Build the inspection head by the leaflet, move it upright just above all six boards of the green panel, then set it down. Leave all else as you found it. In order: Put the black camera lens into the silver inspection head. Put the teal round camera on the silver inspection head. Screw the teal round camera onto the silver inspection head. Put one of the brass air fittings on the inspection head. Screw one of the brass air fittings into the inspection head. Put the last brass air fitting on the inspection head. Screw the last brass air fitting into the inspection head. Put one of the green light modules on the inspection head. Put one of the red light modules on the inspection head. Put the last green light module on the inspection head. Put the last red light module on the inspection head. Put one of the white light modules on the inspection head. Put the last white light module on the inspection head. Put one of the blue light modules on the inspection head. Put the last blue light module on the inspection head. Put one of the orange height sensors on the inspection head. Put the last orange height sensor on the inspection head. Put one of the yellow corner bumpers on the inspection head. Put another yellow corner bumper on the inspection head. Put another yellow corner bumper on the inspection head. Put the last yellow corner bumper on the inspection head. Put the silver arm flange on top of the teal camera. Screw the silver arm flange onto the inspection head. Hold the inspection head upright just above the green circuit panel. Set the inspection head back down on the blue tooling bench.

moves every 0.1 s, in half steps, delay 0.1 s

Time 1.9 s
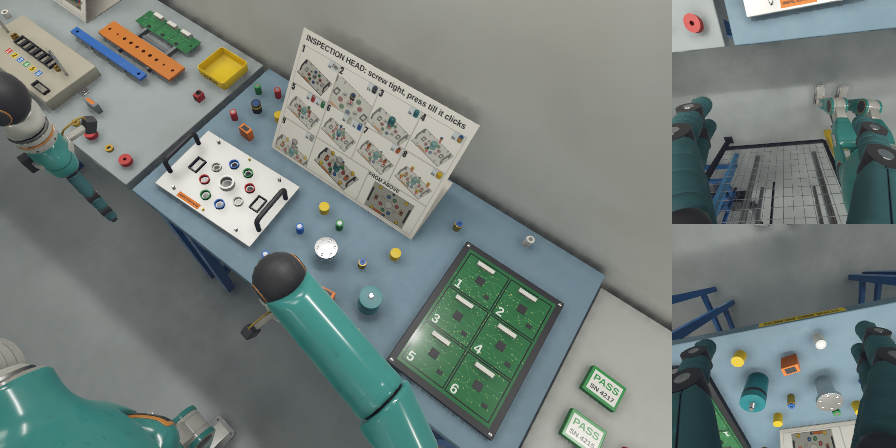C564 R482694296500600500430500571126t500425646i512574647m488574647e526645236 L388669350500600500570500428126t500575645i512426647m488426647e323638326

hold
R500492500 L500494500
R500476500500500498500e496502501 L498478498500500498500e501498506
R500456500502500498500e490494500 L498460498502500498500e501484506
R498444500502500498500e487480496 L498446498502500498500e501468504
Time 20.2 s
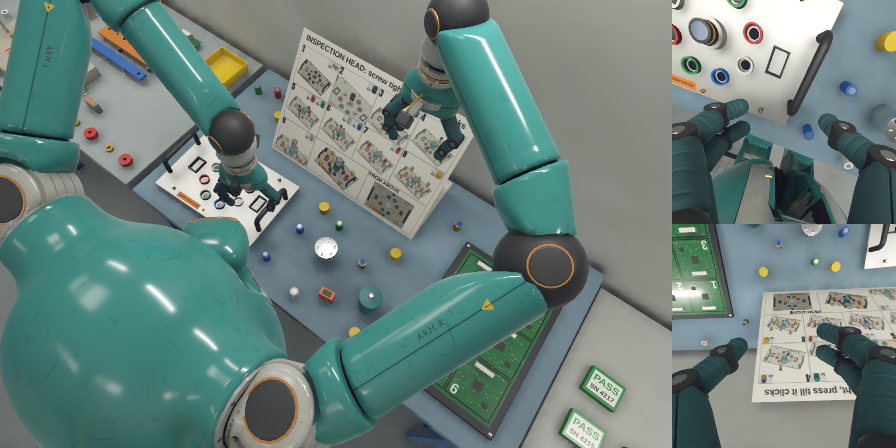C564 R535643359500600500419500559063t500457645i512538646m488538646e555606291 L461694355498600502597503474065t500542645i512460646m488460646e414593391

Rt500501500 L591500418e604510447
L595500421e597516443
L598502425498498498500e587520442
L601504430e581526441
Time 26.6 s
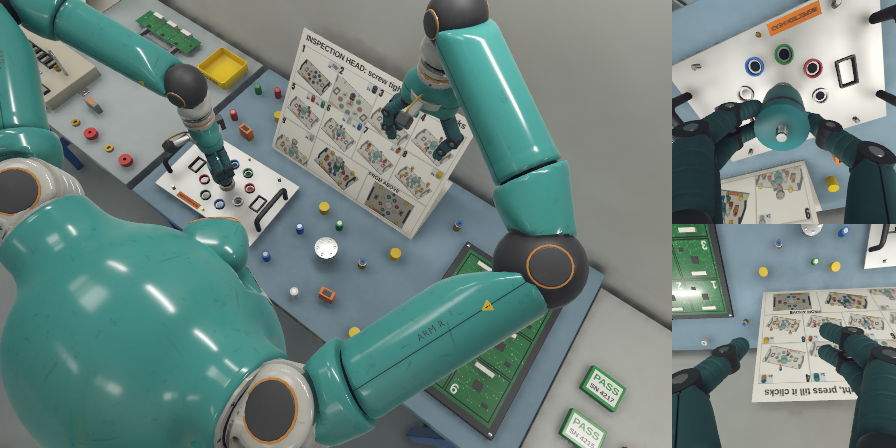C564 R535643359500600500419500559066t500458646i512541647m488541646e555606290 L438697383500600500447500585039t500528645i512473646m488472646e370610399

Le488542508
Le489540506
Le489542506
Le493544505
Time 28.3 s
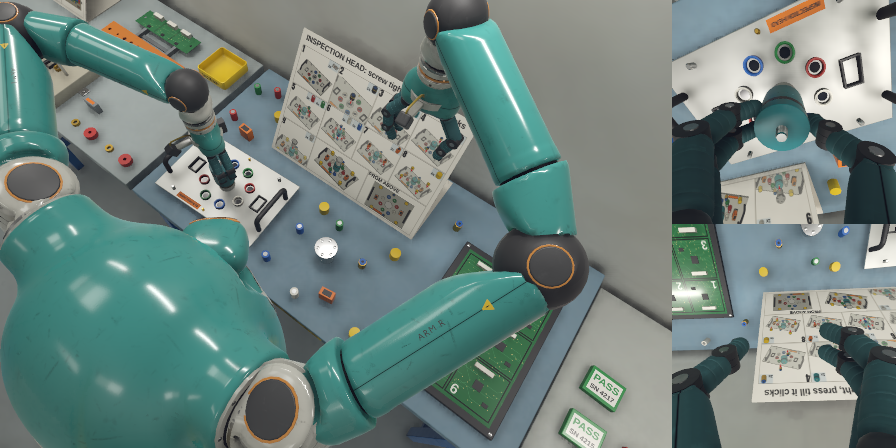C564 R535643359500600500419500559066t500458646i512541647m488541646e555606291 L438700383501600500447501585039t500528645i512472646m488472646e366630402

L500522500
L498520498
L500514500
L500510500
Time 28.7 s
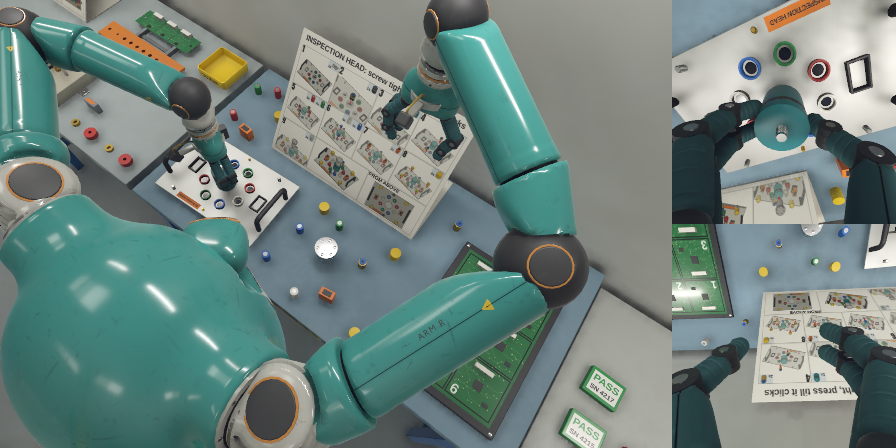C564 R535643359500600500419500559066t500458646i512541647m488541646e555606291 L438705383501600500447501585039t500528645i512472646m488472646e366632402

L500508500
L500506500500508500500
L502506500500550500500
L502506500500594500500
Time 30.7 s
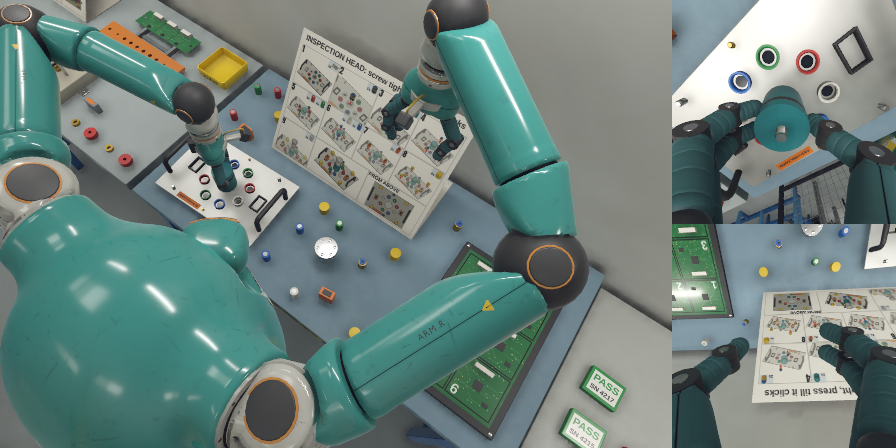C564 R535643359500600500419500559066t500458646i512541647m488541646e555606291 L439706382500600501514501401038t500528644i512472646m488472646e369631403

L498506500498618502500
L498508500500620502500
L498508500500620500500
L498508500500618500500t500479493i500516496m500518495e500496500
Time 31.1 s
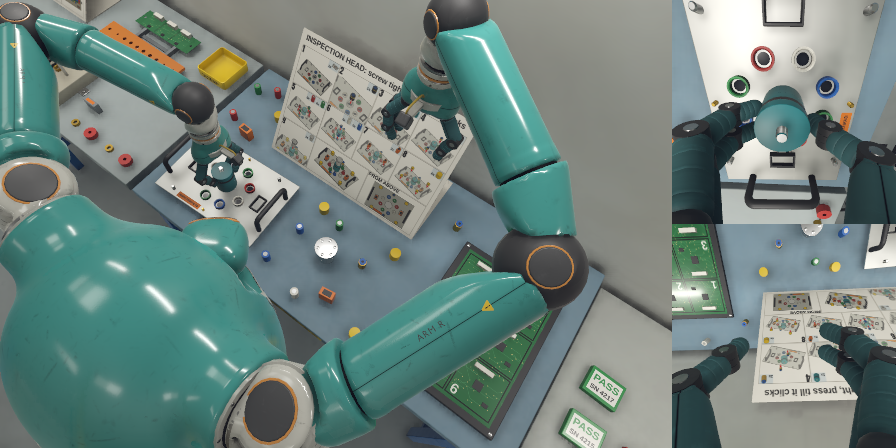C564 R535643359500600500419500559066t500458646i512541647m488541646e555606291 L438706382500600501432501427038t500528644i512473646m488472646e369630403

L498504500500620500500t500493498i500506499m500506499e502492498
L500500502500610502500t500501500i500499500m500499500
L500500500500568502500t500502500i500498500m500498500
L500500500500526500500t500502500i500497500m500497500
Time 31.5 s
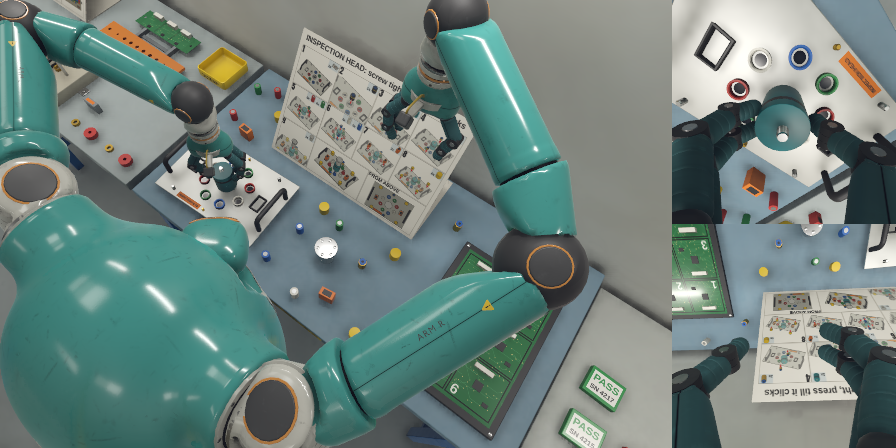C564 R535643359500600500419500559066t500458646i512541647m488541646e555606290 L438706382500600501400500499042t500530645i512471646m488471646e369629403

Lt500503500i500496500m500496500
Lt500509500i500491500m500492500
Lt500508501
hold
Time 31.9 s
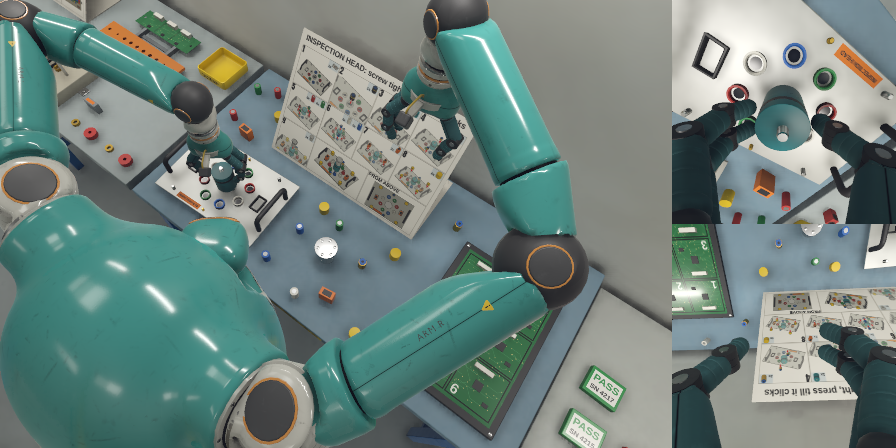C564 R535643359500600500419500559066t500458646i512541647m488541646e555605290 L438706382500600501400500504054t500536645i512465646m488465646e369629403

hold
L500500500500452502500m500499501
L500498498500404502500
L502498498500388500500
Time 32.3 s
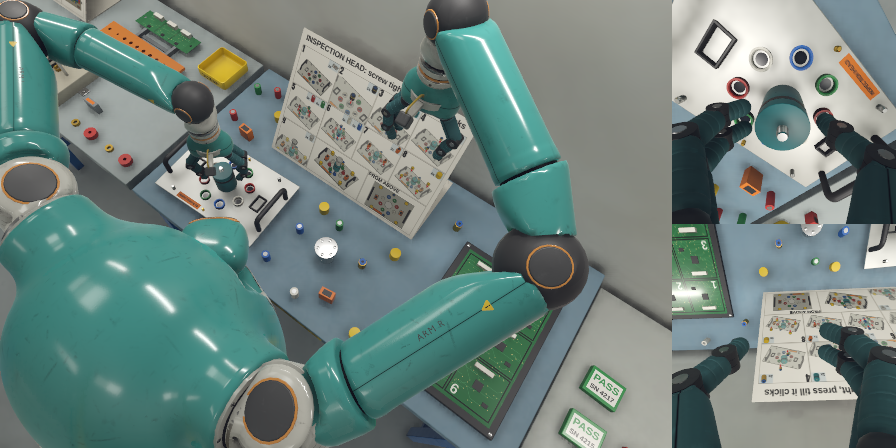C564 R535643359500600500419500559066t500458646i512541647m488541646e555605290 L438706382499600501402500479061t500540646i512462646m488461646e369629403

L500498500500386500500e500498500
L500500500500386500500i500499501
L500500500500386500500
L500502498500386500500
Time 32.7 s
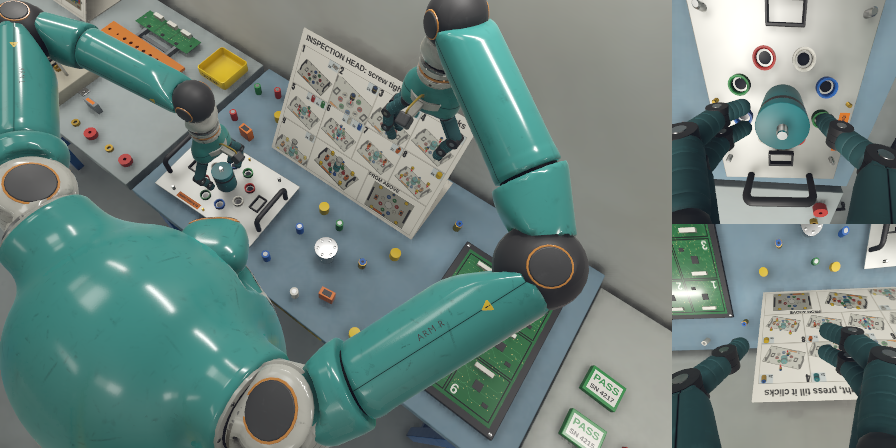C564 R535643359500600500419500559066t500458646i512541647m488541646e555606290 L438706382499600500451500413062t500540646i512461647m488461647e369630403

L502500500500386500500e502498500
L502500500500386500500
L502500500502386500500
L500500500502386500500
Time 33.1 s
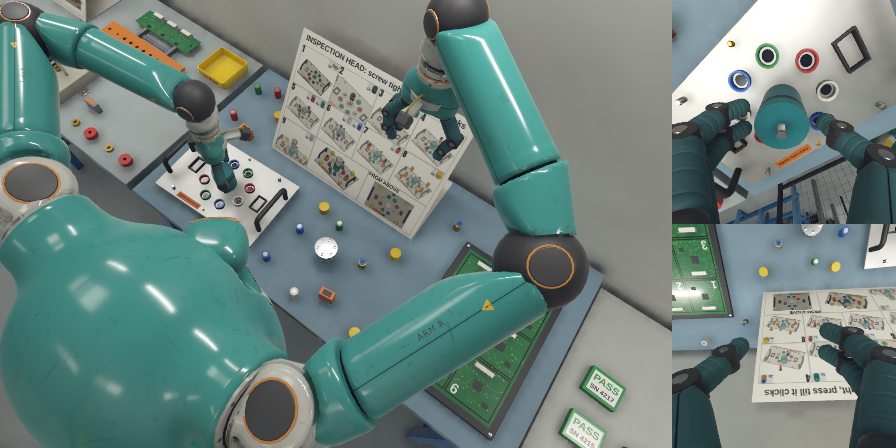C564 R535643359500600500419500559066t500458646i512541647m488541646e555606291 L438706382499600500535500406062t500540646i512460647m488461647e369630403

L500500500500384500500
L500500500500386500500e500498500
L502500500502386500500
L502500502502386500500
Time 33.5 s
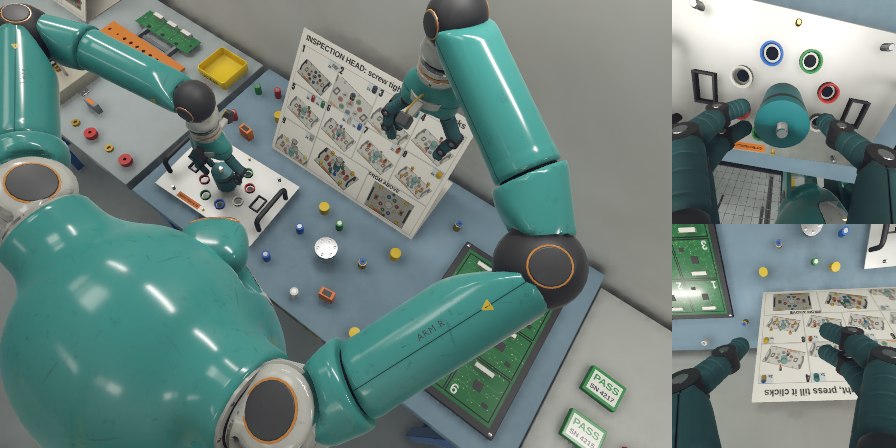C564 R535643359500600500419500559066t500458646i512541647m488541646e555606291 L439705382499600500594501465062t500540646i512460647m488461647e369631403

L500502502500386500500
L500500502500386500500e498500500
L500500500500386500500
L500500500502386500500
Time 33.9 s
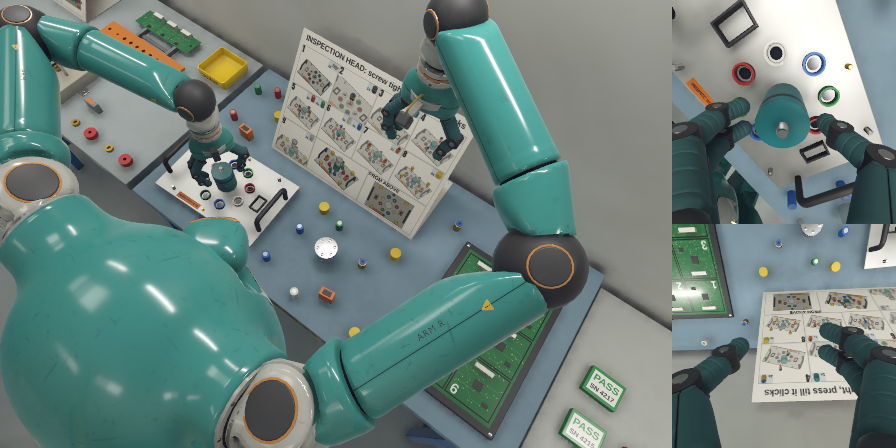C564 R535643359500600500419500559066t500458646i512541647m488541646e555606291 L439705383499600500587501549062t500540646i512460647m488461647e369632403

L498500500502386500500
L498500502500386500500e498498500
L500500502500386500500
L500500500500386500500
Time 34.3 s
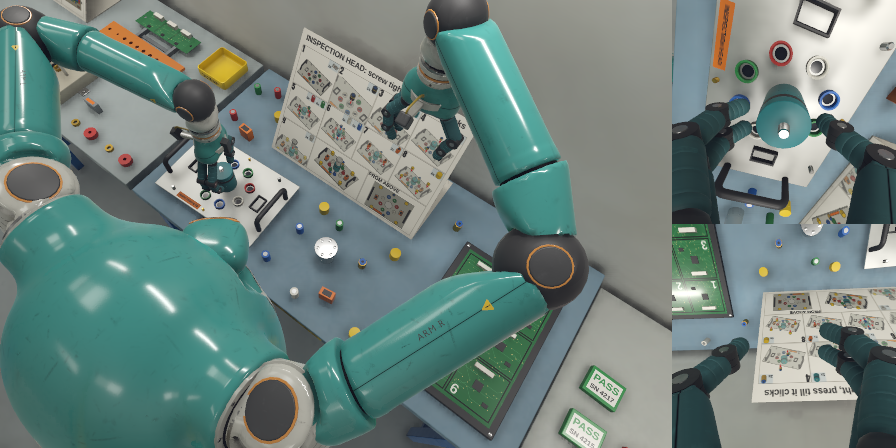C564 R535643359500600500419500559066t500458646i512541647m488541646e555606291 L438706383499600500520500598062t500540646i512460647m488461647e369632403

L498500500500386500500t500496500i500504500m500504500
L498500500500386500500t500488500i500512500m500512500e498500498
L500500500502394500500t500488500i500512500m500512500
L500500500502434500500t500488500i500513500m500512500
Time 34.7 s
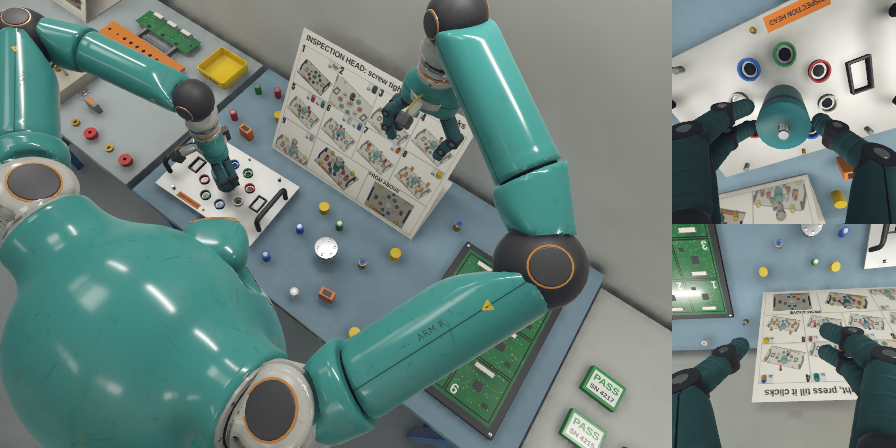C564 R535643359500600500419500559066t500458646i512541647m488541646e555606291 L438705383499600500439499579048t500533646i512467647m488468647e368633403

L500502498500476500500t500497499i500502499m500502499
Lt500486495i500508497m500509497
Lt500475490i500516494m500517494
L500502498498510500500t500471488i500520493m500520493
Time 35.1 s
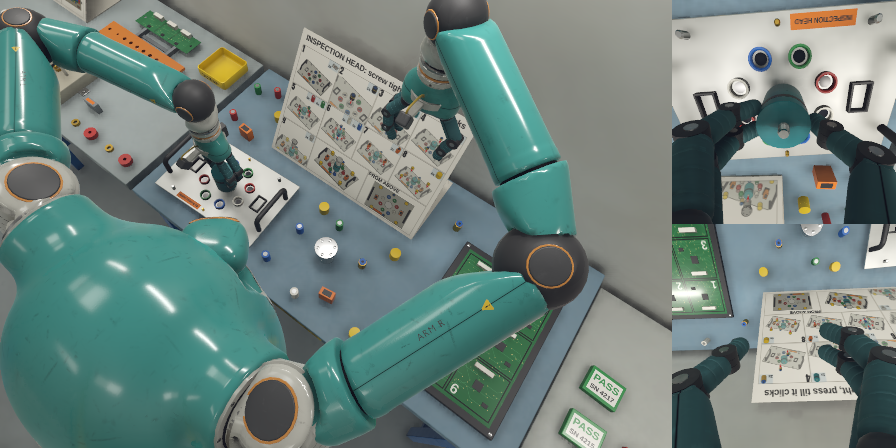C564 R535643359500600500419500559066t500458646i512541647m488541646e555606291 L438706383499600501425499566040t500529645i512472646m488472646e368633403

L500504498498550500500t500473489
L500508498500592500500t500471489i500522494m500522493
L500508498500612500500e504498501
L502508498498616500500e504494501
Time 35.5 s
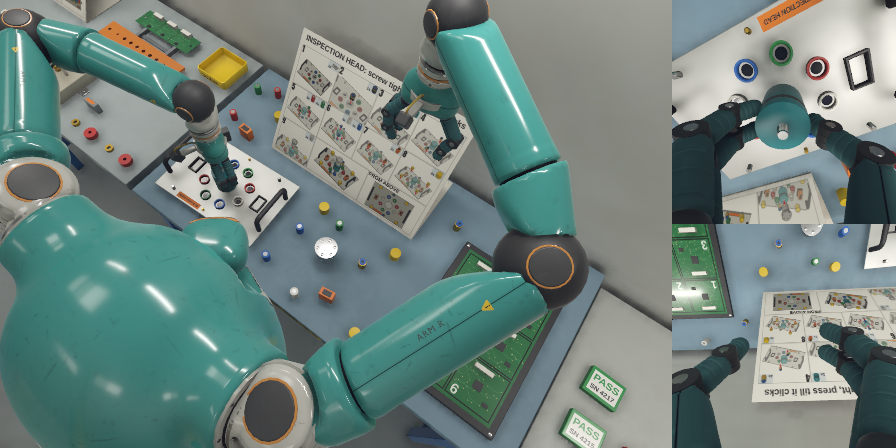C564 R535643359500600500419500559066t500458646i512541647m488541646e555605290 L438706383499600501462499592038t500528645i512472646m488473646e368633403

L502508498498616500500e504498501
L500508498500618500500e506502501
L500508498500616500500e506502501
L500508498500618502500e504502503
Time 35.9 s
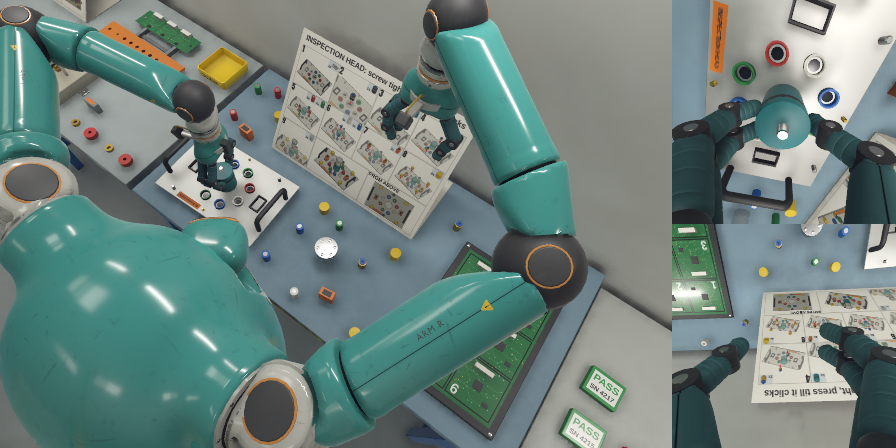C564 R535644359500600500419500559066t500458646i512541647m488541646e555606291 L438706383500600501545499589038t500528645i512472646m488473646e369632403

L500508498500616500500e504500501
L500508498498616500500e504500501
L500508498498618500500e506502499
L500508498500618500500e504502501
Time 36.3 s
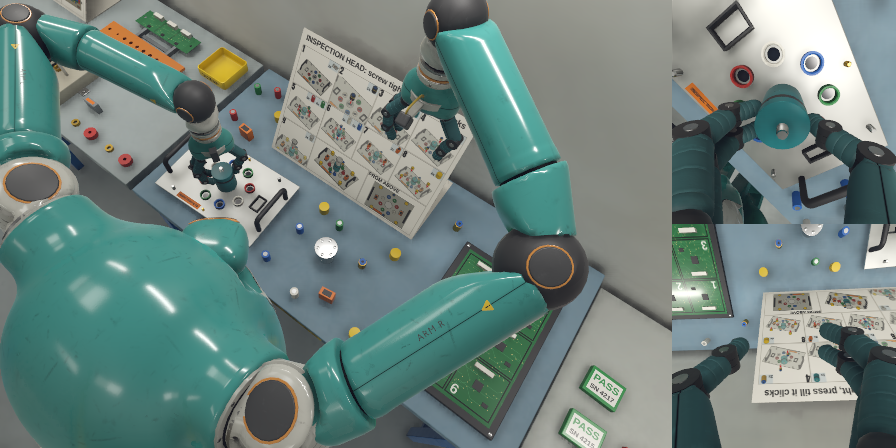C564 R535643359500600500419500559066t500458646i512541647m488541646e555606291 L439706383500600500597500524038t500528645i512472646m488473646e369631403

L500508498500618500500e504500501
L500508498500618502500e504502501
L500508498498616500500e502502500
L500508498498616500500
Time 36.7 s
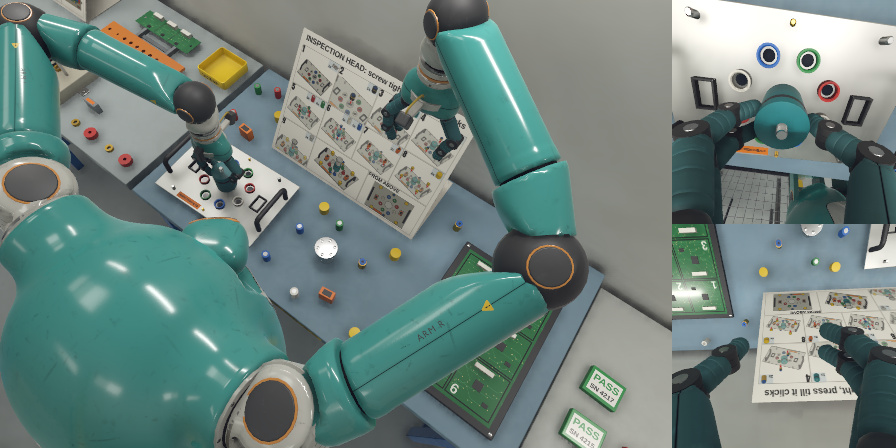C564 R535643359500600500419500559066t500458646i512541647m488541646e555606291 L439706382499600501581501441038t500527645i512472646m488472646e370631403

L500508500500616500500
L500508500500618500500
L500508500498618500500e502496498
L500508500498618500500e502494498
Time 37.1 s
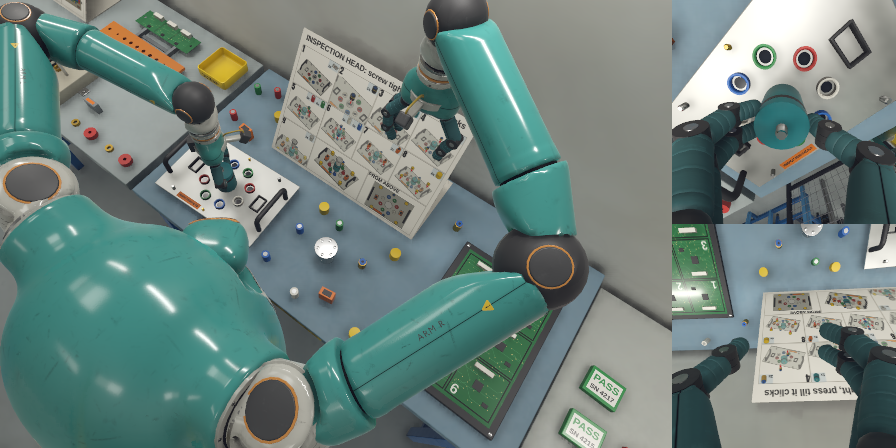C564 R535643359500600500419500559066t500458646i512541647m488541646e555606291 L438706382500600501507501400038t500527644i512472646m488472646e369631403

L500508500500618500500e502498500
L500508500500618500500e504502501
L502508500498616502500e504502501
L502508500498618502500t500479493i500517495m500518495e504500501
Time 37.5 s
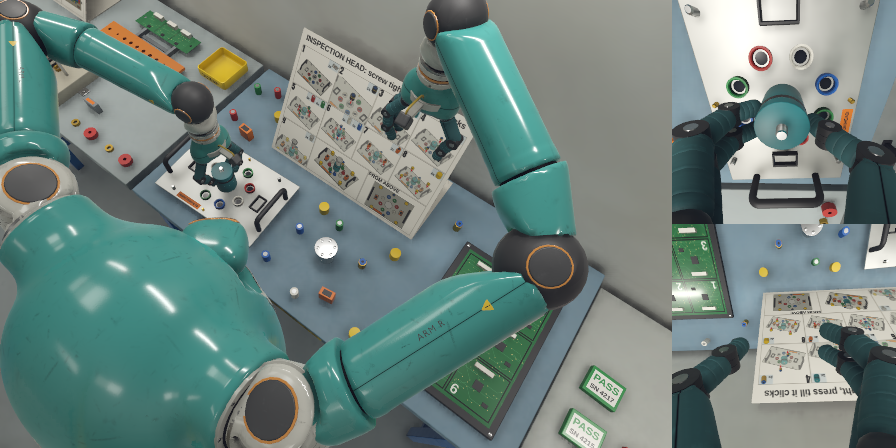C564 R535644359500600500419500559066t500458646i512541647m488541646e555606291 L438706382500600501429500430038t500528645i512472646m488472646e369629403

L502506500498618500500t500492498i500506499m500506499e502498500
L502502498498610500500t500501500i500499500m500499500
L500502498500570500500t500501500i500498500m500498500
L500502498t500502500i500496500m500496500
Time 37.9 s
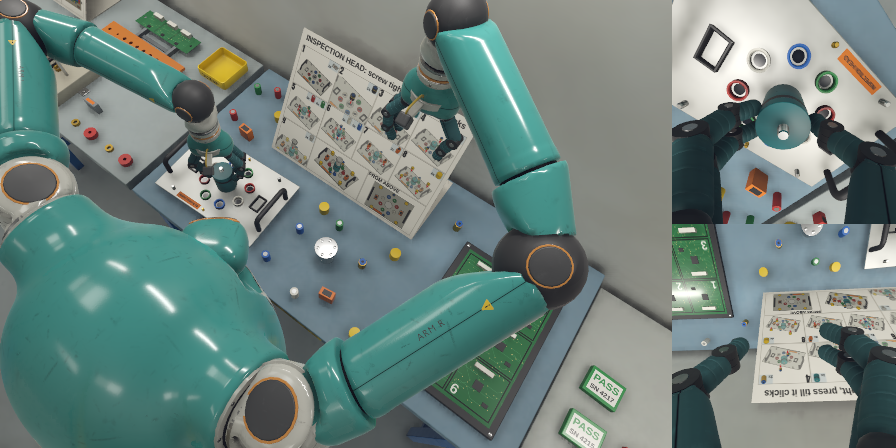C564 R535643359500600500419500559066t500458646i512541647m488541646e555606291 L438706382500600500400500502042t500530645i512471646m488471646e369628403

Lt500503500i500495500m500496500
Lt500509500i500491500m500491500
Lt500509500
Lt500506500
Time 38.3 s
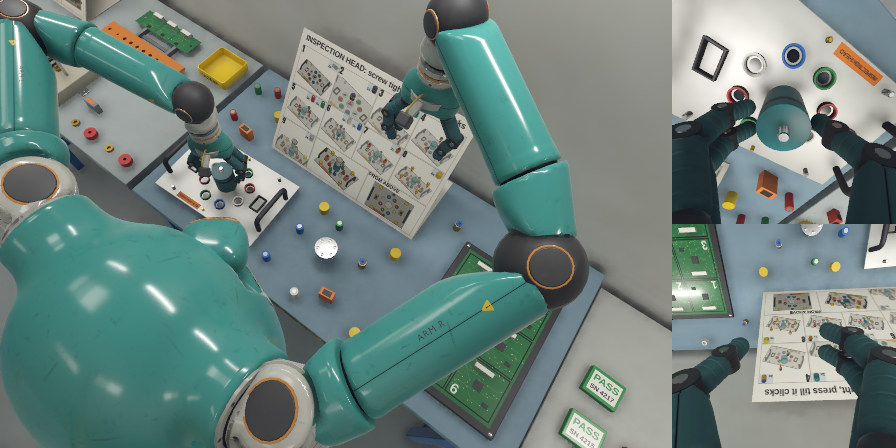C564 R535643359500600500419500559066t500458646i512541647m488541646e555606290 L438706382500600501400500507055t500536645i512464646m488465646e369628403

L500500500500492500500
L500498500500452500500
L500498500500410500500
L500500498500390500500
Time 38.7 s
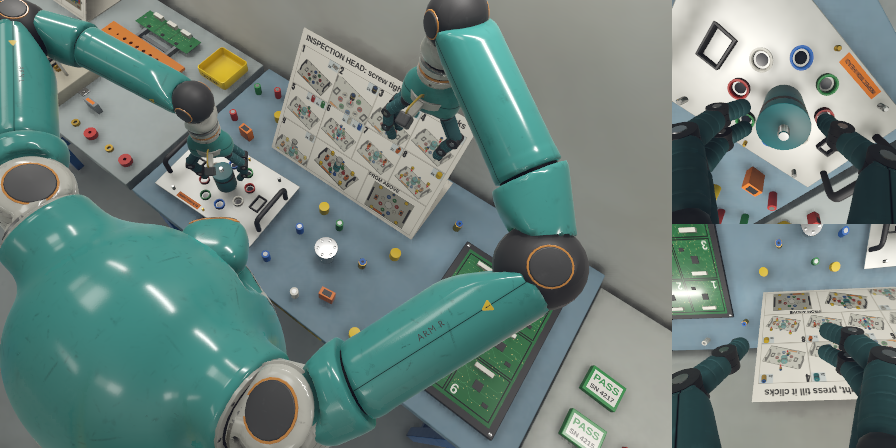C564 R535643359500600500419500559066t500458646i512541647m488541646e555606290 L438706382500600501402500482061t500540645i512461646m488461646e369629403

L500500498500386500500e502498500
L500500498500386500500
L500500500500386500500
L500502500500384500500
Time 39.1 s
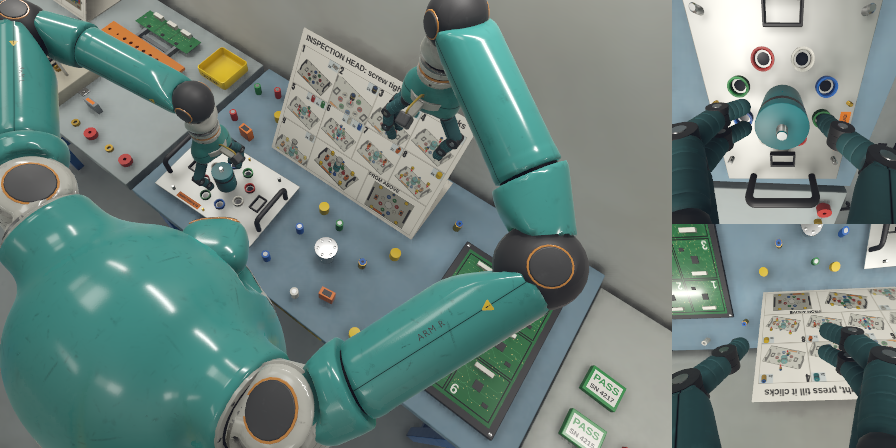C564 R535643359500600500419500559066t500458646i512541647m488541646e555606290 L438706382499600500449500414062t500540645i512461646m488461646e369629403

L502500500500384500500e502500500
L502500500500384500500
L502500500500386500500
L500502500500386500500
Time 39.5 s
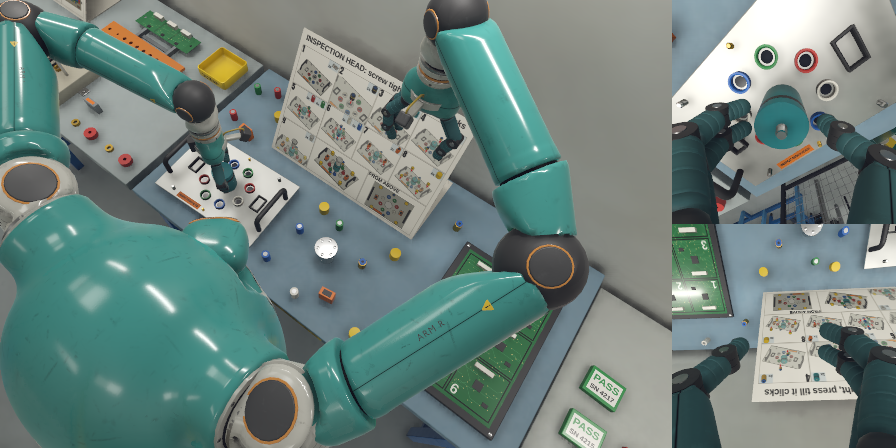C564 R535643359500600500419500559066t500458646i512541647m488541646e555605290 L439706382500600500533500406062t500540645i512461646m488461646e369629403

L500502500500386500500e502500500
L500500500500386500500
L500500500500384500500
L500500502500384502500
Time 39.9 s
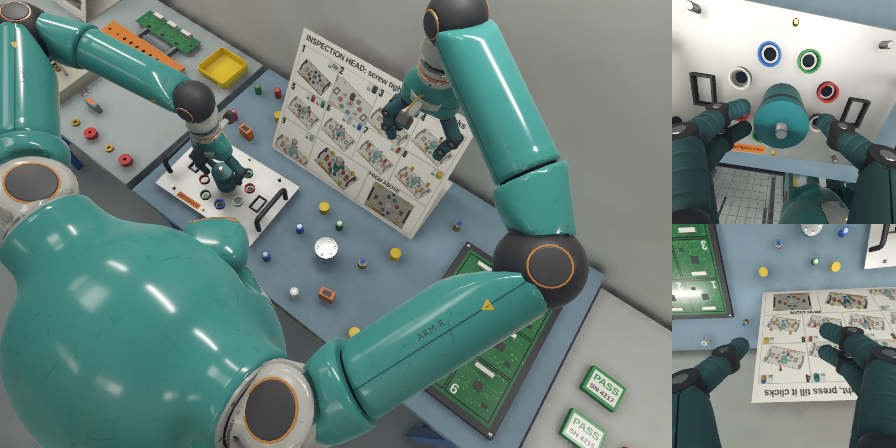C564 R535643359500600500419500559066t500458646i512541647m488541646e555606291 L439706382500600500593500463062t500540645i512461646m488461646e369630403

L502500502500386502500e502500500
L500500500502386500500
L500500500502386500500
L500502500500386500500
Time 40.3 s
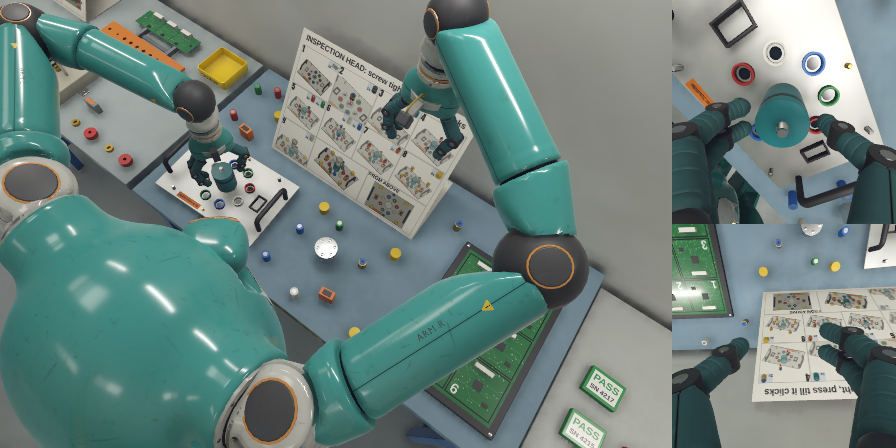C564 R535643359500600500419500559066t500458646i512541647m488541646e555605290 L439706382499600501588500547062t500540645i512461646m488461646e369631403

L500500502500384500500e498500500
L500500502500384500500
L500500500500386500500
L498500500500386500500e500500500
